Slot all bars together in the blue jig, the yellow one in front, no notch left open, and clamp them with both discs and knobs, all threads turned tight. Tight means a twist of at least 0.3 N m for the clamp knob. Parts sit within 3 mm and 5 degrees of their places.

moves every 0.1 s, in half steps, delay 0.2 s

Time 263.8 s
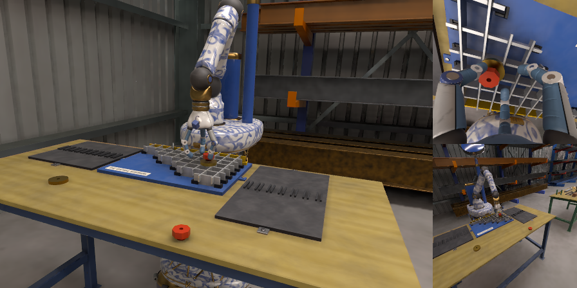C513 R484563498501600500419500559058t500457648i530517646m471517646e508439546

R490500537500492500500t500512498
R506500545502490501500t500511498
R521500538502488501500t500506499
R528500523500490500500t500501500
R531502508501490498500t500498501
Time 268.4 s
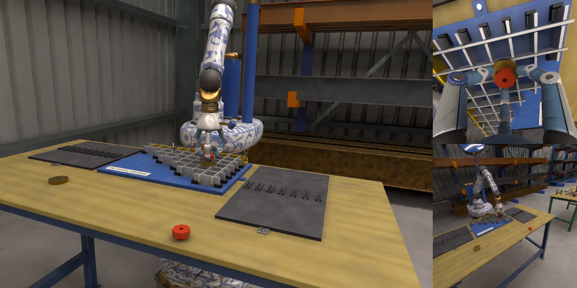C513 R494564498501600500410501457044t500471646i526515646m473515646e503437547

R500500500500504500500t500505500m504498500
R500500500500508500500i496498500m504498500
R500500500500520500500t500499500i496498500m504498500
R498500499500552500500i496498500m500499500
R498500499500584500500t500507497i493496497m507495497
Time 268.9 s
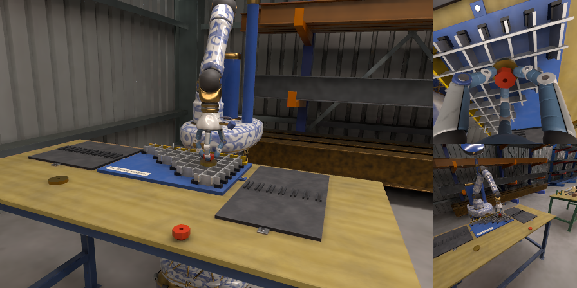C513 R494564498501600500408501461036t500475647i522513646m477514647e503437547

R502500501500598500500t500520492i478488488m522486488
R502500501500600500500t500531484i466482475m535479475
R502500501500598500500t500531482i463480471m537477471e537510500
R502498501500600500500i463481471m536476471
R500498503500600500500t500529483i463482472m535475472
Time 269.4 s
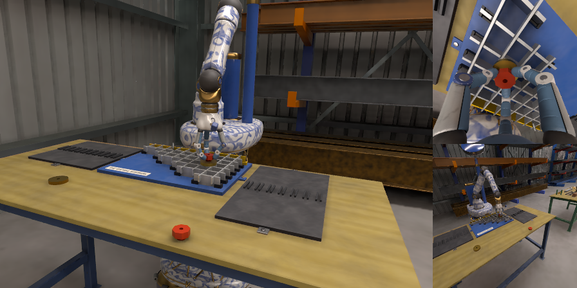C513 R494564498501600500408501540030t500478646i521510646m480515646e509438547

R500498503500600500500i462483472m534474472
R502498501501600498500
R502498501501600498500
R503498502502600501500i461484471
R504498501502592501500
